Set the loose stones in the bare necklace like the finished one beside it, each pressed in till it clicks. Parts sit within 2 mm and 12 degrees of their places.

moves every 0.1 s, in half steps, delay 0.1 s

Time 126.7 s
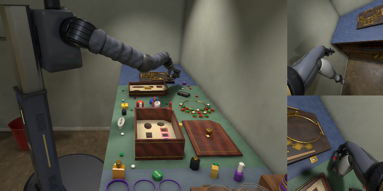C523 R550620601504600504575495566002t518533606i519557608m506544567r491540559l479540554e501568508 L386561647500600500427500431096t515512623i521394624m504394625r487393622l472396602e307561613

R407496575m500500497l500501498e469494556
R416504569500498500500m500501498r499501499
R431512556
R447516543
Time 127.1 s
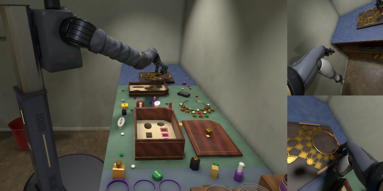C523 R531619616504600503575495566003t518533607i519557608m506544564r490541557l479541552e494567519 L386561647500600500427500431096t515512623i521394624m504394625r487393622l472396602e307561613

R471516524m500501499r500501499l500501499
R487512509
hold
R500502500
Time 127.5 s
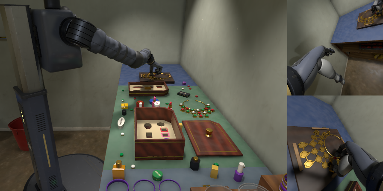C523 R523622623504600503575495567003t518533607i519557608m506545563r490542556l478542551e489568525 L386561647500600500427500431096t515512623i521394624m504394625r487393622l472396602e307561613

R500500500
hold
hold
R502506498
